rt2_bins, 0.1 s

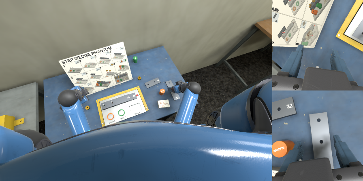R 420 -330 60, 47 9 -88, 24 -97 3, 68. L 393 277 172, 46 9 -88, -79 -41 -46, 61. Base. Head -7 66. Camera 90 -7 821, 41 -5 -91, -12 -99 0

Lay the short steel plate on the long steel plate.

0 129 127 125 130 128 126 71 128 128 128 128 128 128 90 128 128 128 128 128
